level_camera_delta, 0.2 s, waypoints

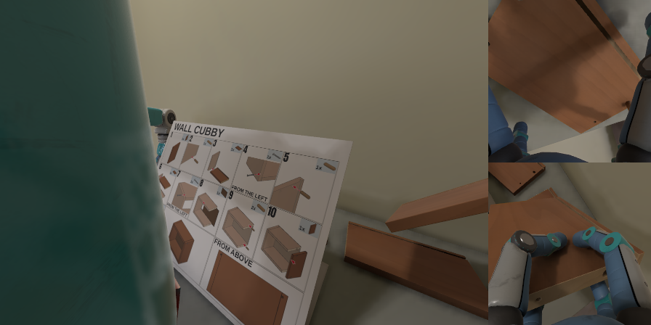R 368 74 187, -14 70 70, 91 36 -18, 19, tips 0 -13 122, 13 0 123, 0 20 122, -20 0 122. L -296 276 658, 0 100 0, -36 0 -93, 126, tips 0 83 118, 97 0 107, 0 -83 118, -99 0 106. Base. Head 60 20. Camera 317, 0 34 94, 100 0 0

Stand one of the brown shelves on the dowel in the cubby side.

R500499500500500500485t501522484i469504477m504463469r534504474 L500518500500500500500t500500500i501500499m500499500r500500500 B500500500
